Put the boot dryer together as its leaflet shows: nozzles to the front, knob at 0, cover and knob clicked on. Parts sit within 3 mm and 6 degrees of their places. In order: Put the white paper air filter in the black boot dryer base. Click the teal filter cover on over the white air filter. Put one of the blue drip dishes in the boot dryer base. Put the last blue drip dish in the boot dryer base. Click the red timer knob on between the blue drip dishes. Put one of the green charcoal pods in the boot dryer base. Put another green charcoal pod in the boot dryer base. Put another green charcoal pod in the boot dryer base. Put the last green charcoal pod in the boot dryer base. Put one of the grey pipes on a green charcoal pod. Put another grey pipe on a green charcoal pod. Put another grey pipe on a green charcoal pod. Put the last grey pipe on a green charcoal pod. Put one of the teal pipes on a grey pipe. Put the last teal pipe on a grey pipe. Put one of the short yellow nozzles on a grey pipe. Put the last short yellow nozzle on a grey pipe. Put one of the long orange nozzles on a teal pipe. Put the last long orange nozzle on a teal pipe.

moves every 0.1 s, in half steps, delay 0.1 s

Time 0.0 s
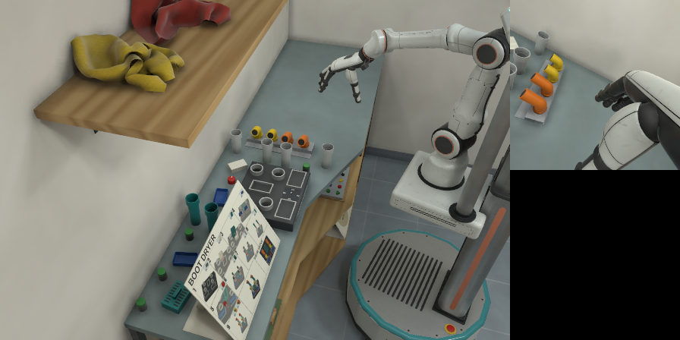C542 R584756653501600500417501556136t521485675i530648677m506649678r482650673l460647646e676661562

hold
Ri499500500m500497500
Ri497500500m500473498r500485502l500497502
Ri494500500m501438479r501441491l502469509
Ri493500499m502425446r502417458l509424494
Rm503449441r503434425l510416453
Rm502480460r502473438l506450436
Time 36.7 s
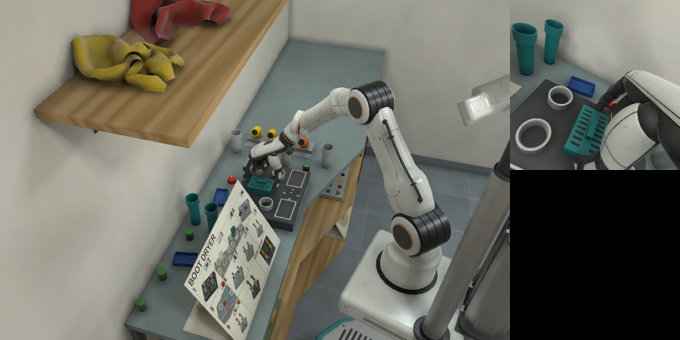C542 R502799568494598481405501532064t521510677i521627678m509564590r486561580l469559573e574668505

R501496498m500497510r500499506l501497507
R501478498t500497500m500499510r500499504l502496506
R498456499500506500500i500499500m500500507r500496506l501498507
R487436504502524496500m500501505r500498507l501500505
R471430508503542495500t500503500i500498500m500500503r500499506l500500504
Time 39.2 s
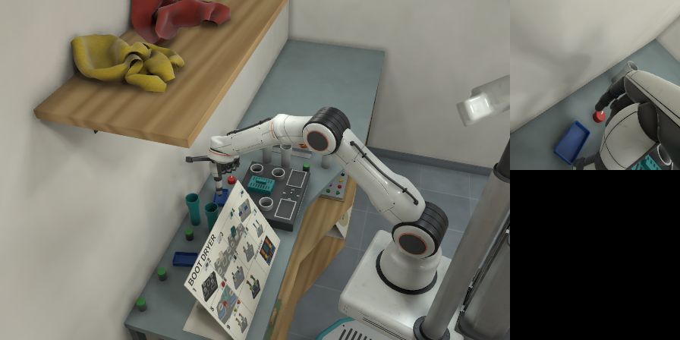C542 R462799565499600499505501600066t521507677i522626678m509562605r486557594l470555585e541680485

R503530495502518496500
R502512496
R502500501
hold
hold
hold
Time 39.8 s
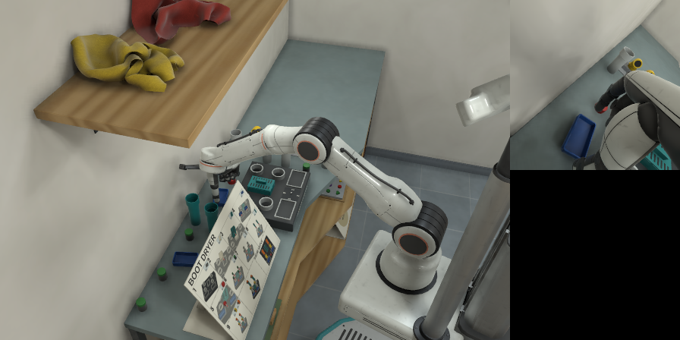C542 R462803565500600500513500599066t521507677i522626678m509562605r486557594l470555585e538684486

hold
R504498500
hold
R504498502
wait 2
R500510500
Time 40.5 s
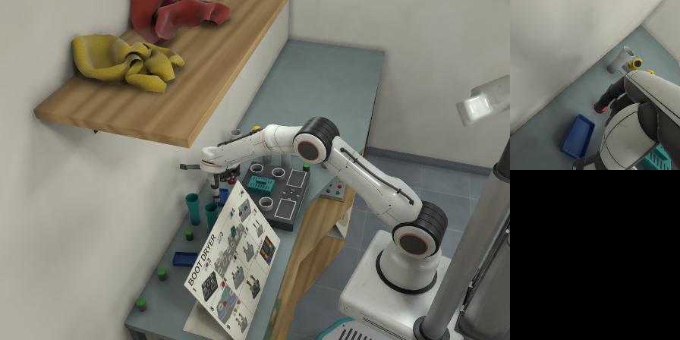C542 R462803565500600499513500599066t521507677i522626678m509562605r486557594l470555585e538684486

R500522500503502499500
R500530500
R500530500
R502526501
R502522501500500500500t500503500i500496500
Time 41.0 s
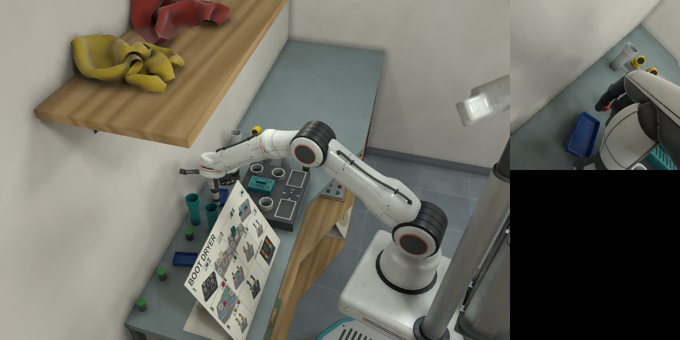C542 R462810565501600500514499599066t521507677i522626678m509562605r486557594l470555585e535689487

R502512501t500509500i500490500
Rt500512500i500487500
R503500499t500510500i500494500
Rt500499500i500499500
Rt500505500i500492500m500500498r500500498l500501498
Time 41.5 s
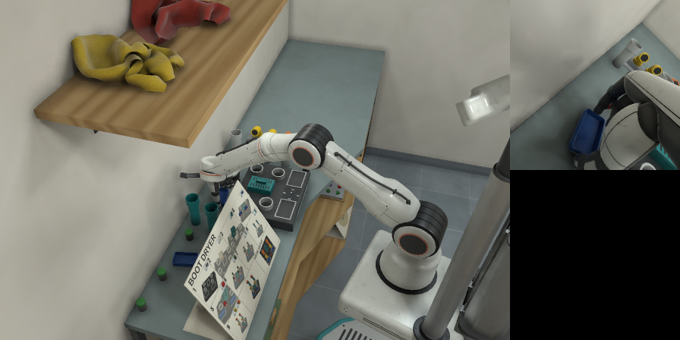C542 R462813566501600500514499599053t521515677i521617678m509562605r486557594l470555585e535690487

Rt501513499i501484499m500499495r500500496l501500496
Rt501519498i502481498r500500496l501500496
Rm500500495r500500496l501501496
R503496499t501521498i502480498m500500495r500500496l501501496
R503478499i501480498m500500496r500500496
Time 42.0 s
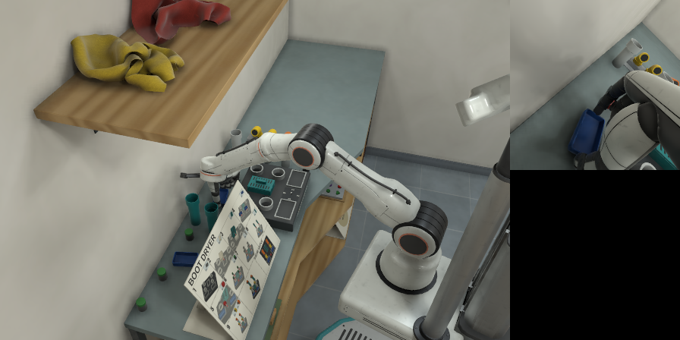C542 R462813566501600500514499599051t522515677i522615678m509561598r486557588l470556579e535690487

R504456500500502500500m500500496r499501496l500501497
R511428501500504500500m500500496r499501496l500501497
R523410503500504500500m500500496r500501496l500501497
R545404508500506500500m500501496r500501496l500501497
R564416511498506499500
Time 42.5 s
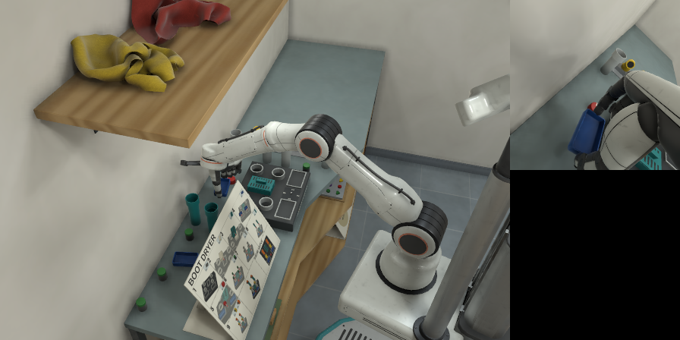C542 R467794566500600501517499599051t522515677i521615678m509562591r486558582l470558574e541678484

R583430514498506499500m500502498r499502498l500501498
R595448516498506499500
R606464517499506497500
R608476518499506497500
R608488518501506498500
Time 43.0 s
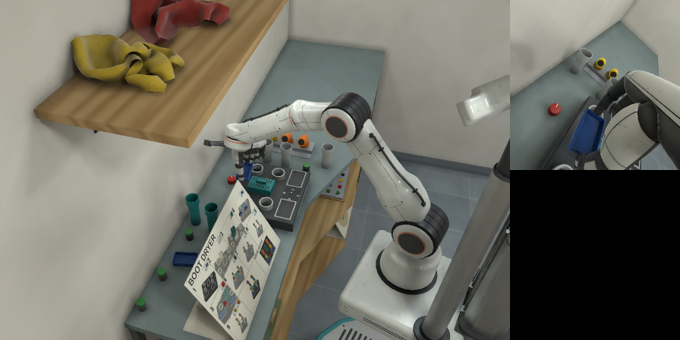C542 R492782571500600501522499598052t522515677i521615678m509563589r486560580l469559572e557662482

R611494517501506498500
R612498518498506499500
R608498518498506499500
R608506518501508498500
R604516516501508498500
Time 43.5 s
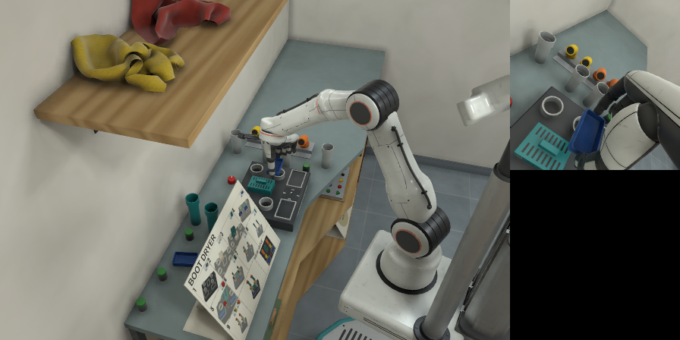C542 R521782576500600500527500596052t522515677i521615678m509563589r486560580l469559572e571653482

R590538513501506498500
R570552509501506498500
R543554504
R519542503
R503524499501502498500
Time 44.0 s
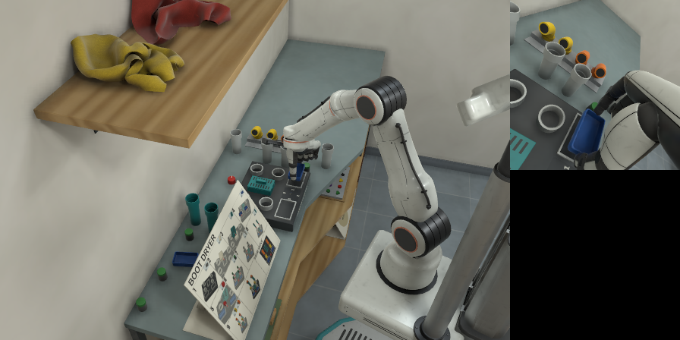C542 R537794578501600500531500595052t522515677i521615678m509563589r486560580l469559572e573655487

Rt500520498r500502499
hold
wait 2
R503498499
R503502499
R503510499
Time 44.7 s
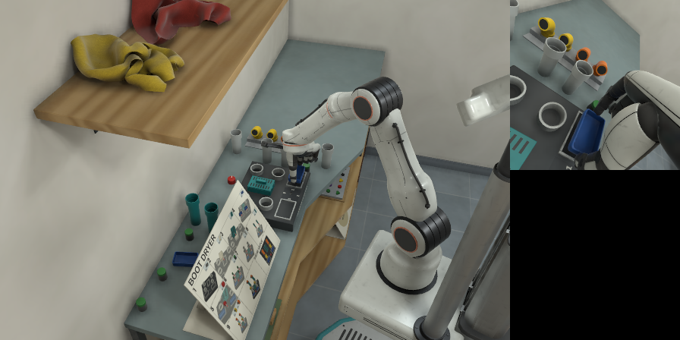C542 R537795578501600500532499595052t521515676i521615678m509563589r486561579l469559572e573656488

R503516499
R503516499
R501514498
R501514498
R501510498
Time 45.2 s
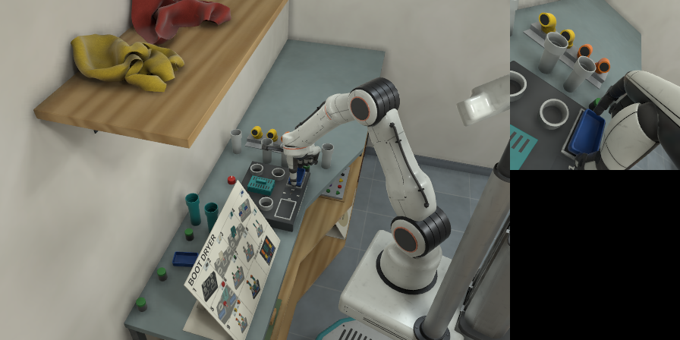C542 R537799578501600500532499595052t521515676i521615678m509563589r486561579l469559572e571658490

R503504499
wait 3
R501498498
hold
R499498497
hold
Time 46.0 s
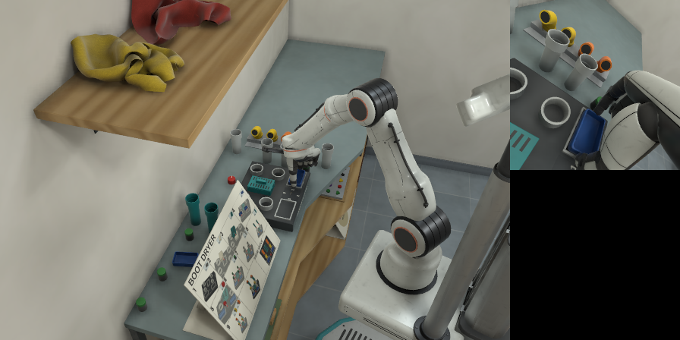C542 R537800578501600500532499595052t521515676i521615678m509563589r486561579l469559572e571658490

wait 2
Rt500510500i501490500
Rt500501500i500500501
Rt500499500i500501500
Rt500499500i500501500
Rt500498500i500501500
Rt500497500i500502500
Rt500496500i500505500m500499506r500498505l501498505
Rt500498500m500498510l500498504
Rm500498510r500497509l501498508
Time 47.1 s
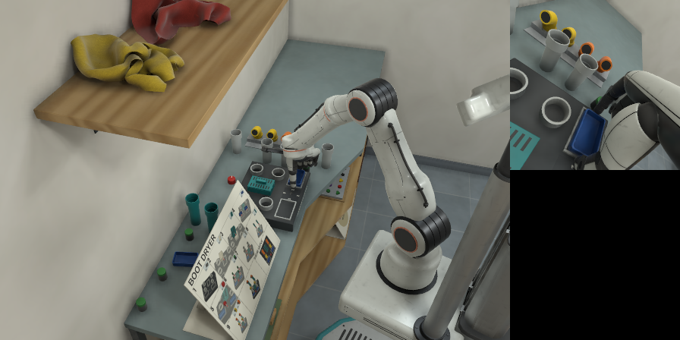C542 R537800578501600500532499595060t521510677i521621678m509562593r486560582l469558575e571658490

Rm500500508r500499506l501499504
R498488495t500499500i500502500m500501506r500500505
R493472492r500500503l500500502
R477456479t501499500r500500503
R456446463500498500500l500500502
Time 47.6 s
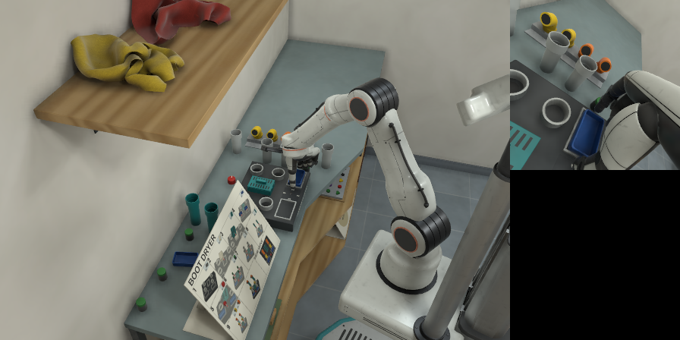C542 R536797577501600501532499595062t521509677i521624678m509562605r486558591l469556581e571656487

R437440451r500499502l501500503
R428440449498498499500m500500501
R423444449r500499501
R420448447l500499501
R415452447498496499500t500506500i500496500
